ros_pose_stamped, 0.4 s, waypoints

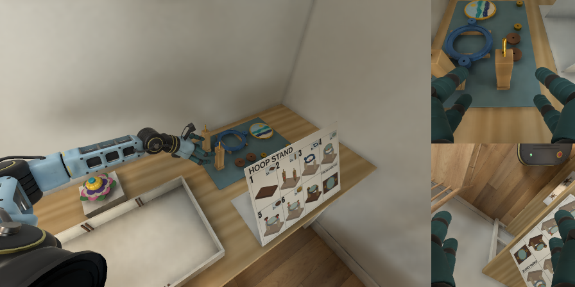R 308 -360 370, 0 0 -100, 0 100 0, 112, tips 19 -66 131, 19 66 131, -19 66 131, -19 -66 131. L 556 229 161, 60 -51 -62, -65 -76 0, 74, tips 19 44 131, 19 -47 131, -19 -47 131, -19 47 131. Base. Head 20 46. Camera 128 27 681, 65 24 -72, 34 -94 0
right_pose: {position: {x: 0.3079, y: -0.3602, z: 0.3704}, orientation: {x: 0.000, y: -1.000, z: -0.001, w: 0.001}}
right_gripper: {position: 0.1117}
right_thumb: {thumb_x: 0.0186, thumb_y: -0.0658, thumb_z: 0.1312}
right_index: {index_x: 0.0186, index_y: 0.0657, index_z: 0.1312}
right_middle: {middle_x: -0.0186, middle_y: 0.0657, middle_z: 0.1312}
right_ring: {ring_x: -0.0186, ring_y: -0.0657, ring_z: 0.1312}
left_pose: {position: {x: 0.5561, y: 0.2292, z: 0.1612}, orientation: {x: 0.844, y: -0.309, z: 0.411, w: 0.152}}
left_gripper: {position: 0.0740}
left_thumb: {thumb_x: 0.0186, thumb_y: 0.0435, thumb_z: 0.1312}
left_index: {index_x: 0.0186, index_y: -0.0467, index_z: 0.1314}
left_middle: {middle_x: -0.0186, middle_y: -0.0467, middle_z: 0.1313}
left_ring: {ring_x: -0.0186, ring_y: 0.0465, ring_z: 0.1313}
base: {forward: 0.0000, left: 0.0000, turn_left: 0.000}
head: {pan: 0.350, tilt: 0.798}

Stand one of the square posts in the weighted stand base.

right_pose: {position: {x: 0.3080, y: -0.3602, z: 0.3704}, orientation: {x: 0.000, y: -1.000, z: 0.000, w: 0.001}}
left_pose: {position: {x: 0.5662, y: 0.2186, z: 0.1496}, orientation: {x: 0.844, y: -0.309, z: 0.411, w: 0.152}}
left_gripper: {position: 0.0616}
left_thumb: {thumb_x: 0.0186, thumb_y: 0.0385, thumb_z: 0.1312}
left_index: {index_x: 0.0186, index_y: -0.0386, index_z: 0.1315}
left_middle: {middle_x: -0.0186, middle_y: -0.0386, middle_z: 0.1315}
left_ring: {ring_x: -0.0186, ring_y: 0.0383, ring_z: 0.1314}
base: {forward: 0.0003, left: -0.0001, turn_left: -0.001}
head: {pan: 0.348, tilt: 0.799}
